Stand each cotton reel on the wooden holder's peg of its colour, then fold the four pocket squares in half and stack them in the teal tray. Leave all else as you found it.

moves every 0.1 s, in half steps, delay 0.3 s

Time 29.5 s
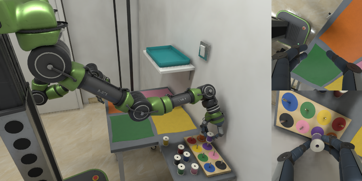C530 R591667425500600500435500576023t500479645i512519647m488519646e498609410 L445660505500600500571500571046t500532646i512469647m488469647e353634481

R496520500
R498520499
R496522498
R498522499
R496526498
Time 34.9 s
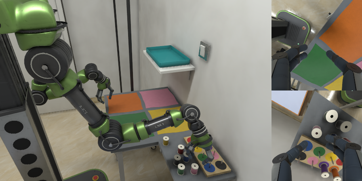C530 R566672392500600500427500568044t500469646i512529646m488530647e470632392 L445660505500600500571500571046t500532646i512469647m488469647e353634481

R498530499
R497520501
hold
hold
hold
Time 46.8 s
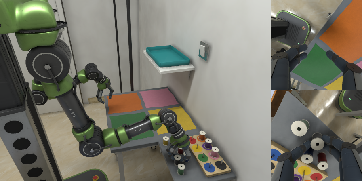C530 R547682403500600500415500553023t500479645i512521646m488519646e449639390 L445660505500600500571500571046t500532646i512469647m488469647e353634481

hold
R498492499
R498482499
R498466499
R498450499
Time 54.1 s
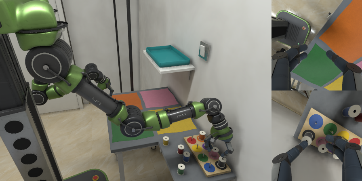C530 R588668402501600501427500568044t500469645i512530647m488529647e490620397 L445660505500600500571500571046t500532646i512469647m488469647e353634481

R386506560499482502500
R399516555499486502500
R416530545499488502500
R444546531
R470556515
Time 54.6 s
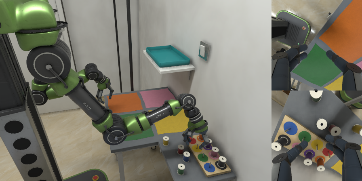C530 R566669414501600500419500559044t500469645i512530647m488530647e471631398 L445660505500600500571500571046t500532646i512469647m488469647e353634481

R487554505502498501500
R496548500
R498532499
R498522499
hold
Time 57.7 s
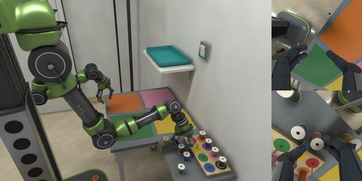C530 R555679420500600500416500554023t500479645i512520646m488518647e460635397 L445660505500600500571500571046t500532646i512469647m488469647e353634481

R518422519
R540442539
R561466556
R576486571
R581498575
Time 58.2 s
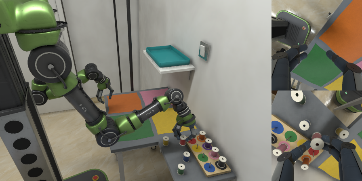C530 R557665421500600500416500554023t500479645i512520646m488518647e464634399 L445660505500600500571500571046t500532646i512469647m488469647e353634481

R569508564
R551514550
R530516528
R514514513
R505510504
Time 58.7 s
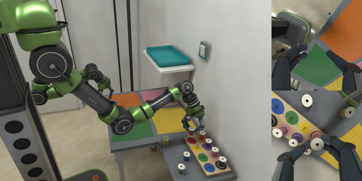C530 R571663434499600500416499554023t500479645i512520646m488518647e478625407 L445660505500600500571500571046t500532646i512469647m488469647e353634481

hold
hold
hold
hold
R496502498
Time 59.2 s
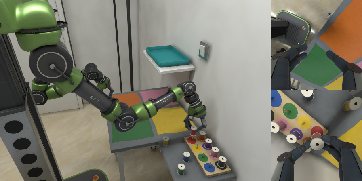C530 R573665437500600500416500554023t500479645i512520646m488518647e482623410 L445660505500600500571500571046t500532646i512469647m488469647e353634481

R496506498
R496512498
R498516499
R498520499
R498520499
R498522499
R498524499
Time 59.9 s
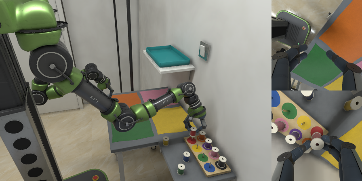C530 R573667437500600500416500554023t500479645i512520646m488518647e481623409 L445660505500600500571500571046t500532646i512469647m488469647e353634481

R498526499
R498528499
R498528499
R498526499
R498520499
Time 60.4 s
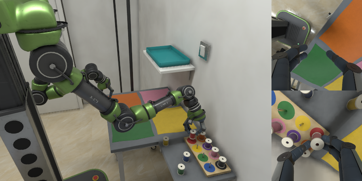C530 R573671437500600500416500554023t500479645i512520646m488518647e481623409 L445660505500600500571500571046t500532646i512469647m488469647e353634481

R498514499
hold
hold
hold
hold
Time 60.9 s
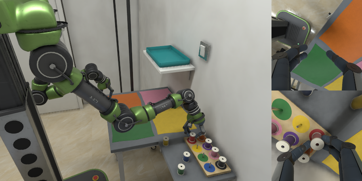C530 R573677437500600500416500554023t500479645i512520646m488518647e481623409 L445660505500600500571500571046t500532646i512469647m488469647e353634481

Rt500504499i500497499m500496499
Rt500499500i500499500m500499500
Rt500498500i500502500m500502500
Rt500498500i500503500m500503500
Rt500497500i500504500m500504500
Rt500496500i500505500m500507500
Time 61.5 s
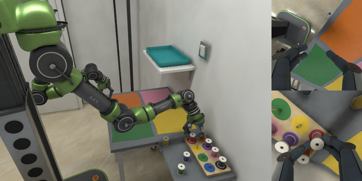C530 R573677437500600500416500554025t500478645i512520647m488519647e481623409 L445660505500600500571500571046t500532646i512469647m488469647e353634481

Ri500503500m500505500
hold
hold
hold
hold
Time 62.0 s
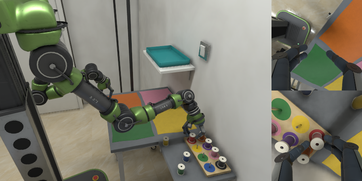C530 R573677437500600500416500554034t500474645i512525647m488525647e481623409 L445660505500600500571500571046t500532646i512469647m488469647e353634481

hold
R499496497
R499490497t500496500i500504500m500504499
R498480499
R498470499
R492456499i500502500m500502500
R481446499
R449456498
R415474497
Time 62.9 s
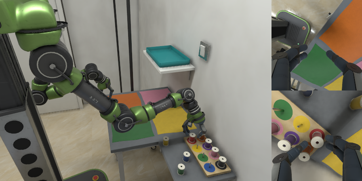C530 R573675437500600500416500554043t500469645i512529647m488529646e481623409 L445660505500600500571500571046t500532646i512469647m488469647e353634481

R389490497
R376498496
R374502495
R377508494
R392520494
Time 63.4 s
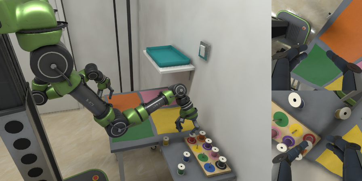C530 R561668437500600500416500554044t500469645i512530647m488530646e473628407 L445660505500600500571500571046t500532646i512469647m488469647e353634481

R413534496
R443548496
R470556498
R488554497
R496546498
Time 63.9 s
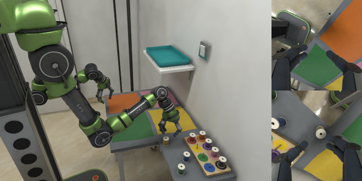C530 R540672436500600500416500554044t500469645i512530647m488530646e455636400 L445660505500600500571500571046t500532646i512469647m488469647e353634481

R498532499
R498520499
hold
hold
hold
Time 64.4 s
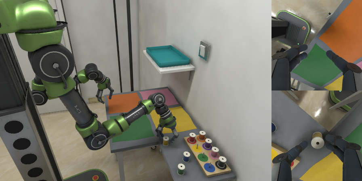C530 R537681435500600500416500554044t500469645i512530647m488530646e451638398 L445660505500600500571500571046t500532646i512469647m488469647e353634481

hold
Rt500505500i500495500m500495500
hold
Rt500505500i500495500
Rt500505500i500495500m500495500
Rt500505500i500495500m500496500
Rt500505500i500495500m500496500
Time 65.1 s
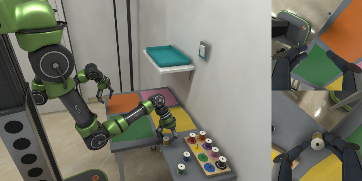C530 R537682435500600500416500554037t500472645i512527647m488527646e451638398 L445660505500600500571500571046t500532646i512469647m488469647e353634481

Rt500505500i500495500m500496500
Rt500502500i500498500m500496500
Rt500499500i500500499m500495500
Rt500503499i500497499m500499500
Rt500507498i500494499m500498499
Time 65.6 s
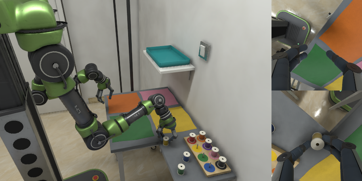C530 R537682435500600500416500554026t500479646i512521647m488521646e451638398 L445660505500600500571500571046t500532646i512469647m488469647e353634481

Rt500509498i500494499m500498499
Rt500507498m500497499
Ri500494498m500496499
Rt500506498
Rm500495498
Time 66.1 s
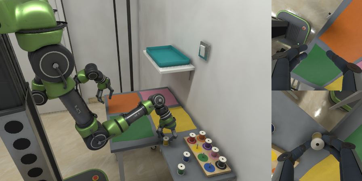C530 R537682435500600500416500554024t500480645i512520647m488520647e451638398 L445660505500600500571500571046t500532646i512469647m488469647e353634481

hold
Rt500507498i500493498
hold
R498496499
R498490499
R500476500
R500460500m500495499
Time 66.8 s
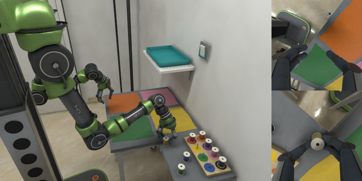C530 R537682435500600500416500554023t500480645i512520647m488520646e451638398 L445660505500600500571500571046t500532646i512469647m488469647e353634481

R500442500t500508497
R498428499i500492498
R503420497m500494498
R511418494
R531430487
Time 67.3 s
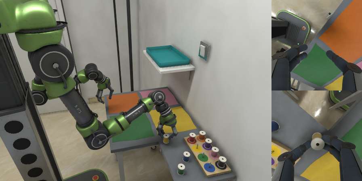C530 R537677436500600500416500554023t500480645i512520647m488520646e452637399 L445660505500600500571500571046t500532646i512469647m488469647e353634481

R561452478
R585474468
R602490465
R608496461
R608498461
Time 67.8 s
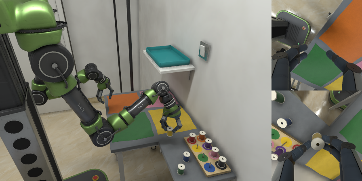C530 R541663434500600500416500554023t500480645i512520647m488520646e457636401 L445660505500600500571500571046t500532646i512469647m488469647e353634481

R608498461
R608498461
R595504466
R577510472
R549516482
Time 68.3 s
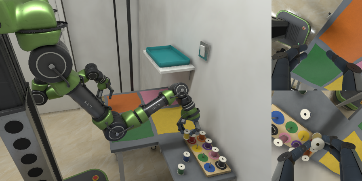C530 R564662427499600500416499554023t500480645i512520647m488520646e472630403 L445660505500600500571500571046t500532646i512469647m488469647e353634481

R526516489
R509512495
R503506499
hold
hold
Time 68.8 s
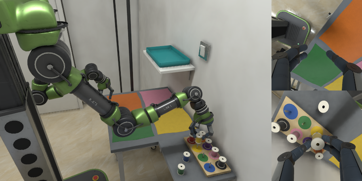C530 R577665422499600500416499554023t500480645i512520647m488520646e482624403 L445660505500600500571500571046t500532646i512469647m488469647e353634481

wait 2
R496502500
R496506500499500502500
R496512500498500504500
R498516499
R500518500
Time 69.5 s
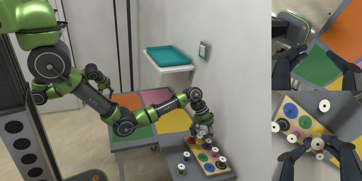C530 R577666422500600500416500554023t500480645i512520647m488520646e482624403 L445660505500600500571500571046t500532646i512469647m488469647e353634481

R498522499
R498522499
R498524499
R498526499
R498528499
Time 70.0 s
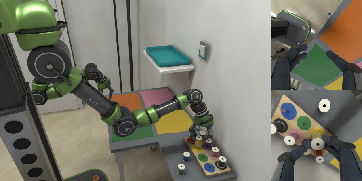C530 R577669422498600499416499554023t500480645i512520647m488520646e482624403 L445660505500600500571500571046t500532646i512469647m488469647e353634481

R498528499
R498526499
R498520499
R498514499
hold
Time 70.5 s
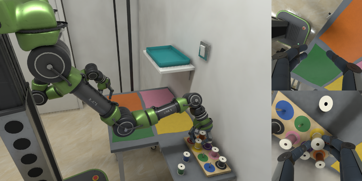C530 R577674422498600499416499554023t500480645i512520647m488520646e482624403 L445660505500600500571500571046t500532646i512469647m488469647e353634481

hold
hold
hold
Rt500504499i500496499m500497499
Rt500499500i500499500m500499500
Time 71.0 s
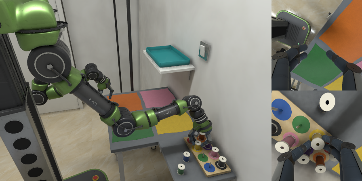C530 R577677422498600499416499554023t500480645i512520647m488520646e482624403 L445660505500600500571500571046t500532646i512469647m488469647e353634481

Rt500498500i500502500m500502500
Rt500498500i500503500m500503500
Rt500497500i500504500m500504500
Rt500496500i500504500m500504500
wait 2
Rt500499500m500501500
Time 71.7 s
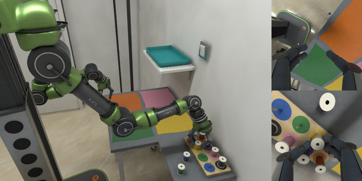C530 R577677422498600499416499554029t500477645i512523647m488523646e482624403 L445660505500600500571500571046t500532646i512469647m488469647e353634481

Rt500499500
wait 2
R498494499
R498490499t500496500i500504499m500504500
R498480499
R498472499m500504500
R495458496i500502500
R489448489t500499500
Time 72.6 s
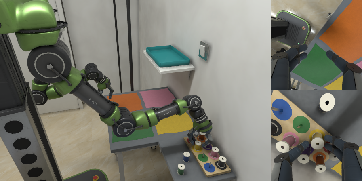C530 R577677422498600499416499554039t500472645i512527647m488527646e482624403 L445660505500600500571500571046t500532646i512469647m488469647e353634481

R468454467
R448470443
R429488422
R422498411501500498500
R420502408
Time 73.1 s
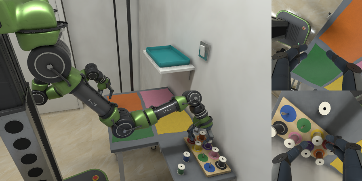C530 R575669420498600499416499554044t500469645i512530646m488530646e481625402 L445660505500600500571500571046t500532646i512469647m488469647e353634481

R420504408
R419504409
R420506412
R431520426501500498500
R448536443
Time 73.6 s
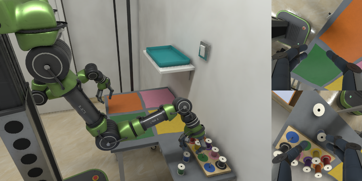C530 R560669403499600500416499554044t500469645i512530646m488530646e466634394 L445660505500600500571500571046t500532646i512469647m488469647e353634481

R469550465
R485554483
R493550495
R498542499
R497530501
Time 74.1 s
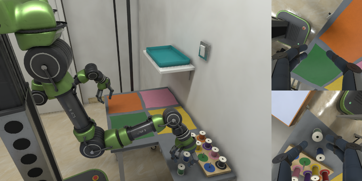C530 R549674390500600501416500554044t500469645i512530646m488530646e452638388 L445660505500600500571500571046t500532646i512469647m488469647e353634481

R498520499
hold
R498504499
hold
hold
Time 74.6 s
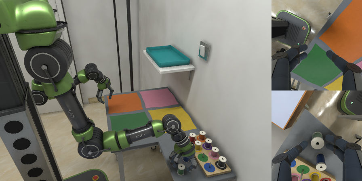C530 R549682390500600500416500554044t500469645i512530646m488530646e450639388 L445660505500600500571500571046t500532646i512469647m488469647e353634481

hold
Rt500505500i500495500m500495500
hold
Rt500505500
Rt500505500i500495500m500495500
Rt500505500i500496500m500495500
Rt500505500i500496500m500495500
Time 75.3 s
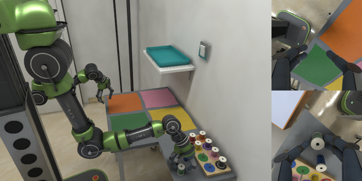C530 R549682390500600500416500554035t500473645i512526646m488526646e449639388 L445660505500600500571500571046t500532646i512469647m488469647e353634481

Rt500505500i500496500m500495500
Rt500505500i500496500m500495500
Rt500499500i500501500m500499500
Rt500503499i500498499m500498499
Rt500507497i500495498m500496498
Rt500508497i500494498m500495498
Rt500506498i500496499m500496499
Ri500495499
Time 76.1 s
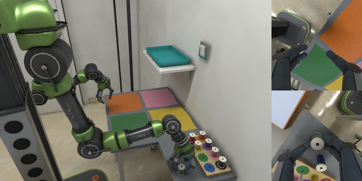C530 R549682390500600500416500554026t500478646i512522647m488520647e449639388 L445660505500600500571500571046t500532646i512469647m488469647e353634481

hold
Rm500495499
hold
hold
R498492499t500506498
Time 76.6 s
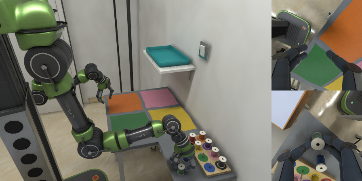C530 R549682390500600500416500554023t500480645i512521646m488520646e449639388 L445660505500600500571500571046t500532646i512469647m488469647e353634481

R498484499i500494498
R498466499m500494498
R498448499
R497430501
R499420502t500507498
R510416506
R526420515
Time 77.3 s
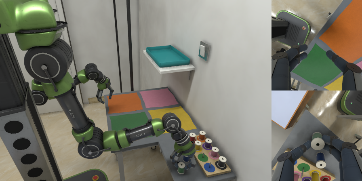C530 R549678390500600500416500554023t500480645i512521646m488520646e450639388 L445660505500600500571500571046t500532646i512469647m488469647e353634481

R553442529
R577468543i500494498m500494498
R593488552
R601496558
R603498559
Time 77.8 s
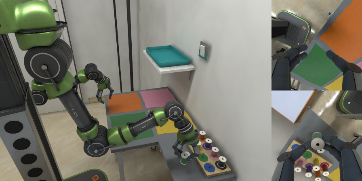C530 R552663392500600500416500554023t500480645i512521646m488520646e457637389 L445660505500600500571500571046t500532646i512469647m488469647e353634481

R600500557
R585506546
R562514537
R536516522
R518514510
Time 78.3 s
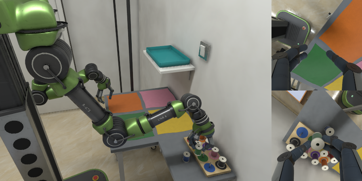C530 R572662403500600500416500554023t500480645i512521646m488519646e476629395 L445660505500600500571500571046t500532646i512469647m488469647e353634481

R504510502
R500504500
hold
hold
R498502499
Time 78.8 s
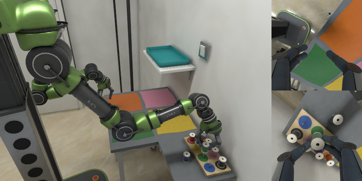C530 R580665407500600500416500554023t500480645i512521646m488519646e483625397 L445660505500600500571500571046t500532646i512469647m488469647e353634481

R496506500
R496512500503500499500
R496516500
R498518499
R498520499
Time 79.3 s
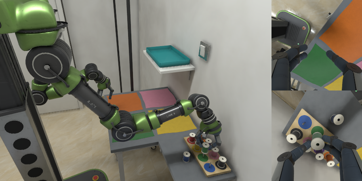C530 R580666407500600500416500554023t500480645i512521646m488519646e482625397 L445660505500600500571500571046t500532646i512469647m488469647e353634481

R498522499
R498524499
R498526499
R496528498
R498528499
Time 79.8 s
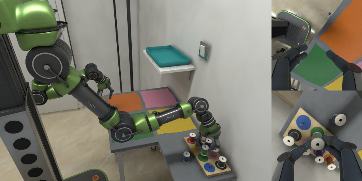C530 R580670408500600502416500554023t500480645i512521646m488519646e482625397 L445660505500600500571500571046t500532646i512469647m488469647e353634481

R498526499500500500500
R498520499
R498514499
hold
hold
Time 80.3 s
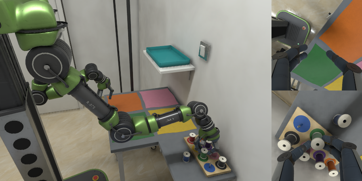C530 R580675407500600502416499554023t500480645i512521646m488519646e481626397 L445660505500600500571500571046t500532646i512469647m488469647e353634481

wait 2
Rt500504499i500497499m500497499
Rt500501500i500499500m500499500
Rt500498500i500501500m500502500
Rt500497500i500503500m500503500
Rt500496500i500504500m500504500
hold
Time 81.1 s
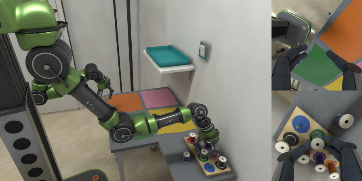C530 R580677407500600502416499554023t500480645i512521646m488520646e481626397 L445660505500600500571500571046t500532646i512469647m488469647e353634481

Rt500497500m500503500
Rt500498500
Rt500498500m500502500
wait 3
R497494501
R497490501
R497482501
R498474499t500496500i500504500m500504500
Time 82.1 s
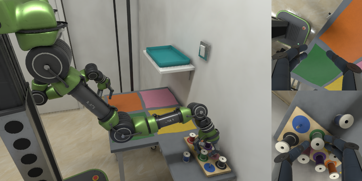C530 R580677407500600502416499554035t500473645i512525646m488526646e481626397 L445660505500600500571500571046t500532646i512469647m488469647e353634481

R498458499
R489448500i500504500
R461456501
R428472502
R402492502497500501500
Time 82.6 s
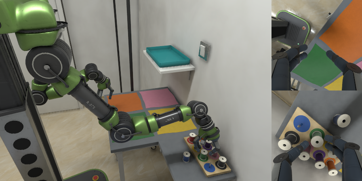C530 R580674408500600502416499554041t500471645i512528646m488528647e481626397 L445660505500600500571500571046t500532646i512469647m488469647e353634481

R393504503
R410522503
R436540501
R465552500
R482556501
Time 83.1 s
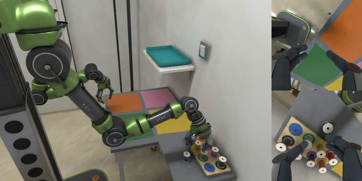C530 R568669408501600501416500554044t500469645i512530646m488530647e471631396 L445660505500600500571500571046t500532646i512469647m488469647e353634481

R493548501
R496540500
R498528499
R498518499
hold
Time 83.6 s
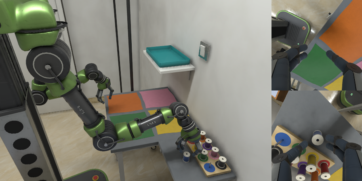C530 R559678408500600500416500554044t500469645i512530646m488530647e462635394 L445660505500600500571500571046t500532646i512469647m488469647e353634481

R498504499
hold
hold
hold
Rt500504500i500496500m500496500
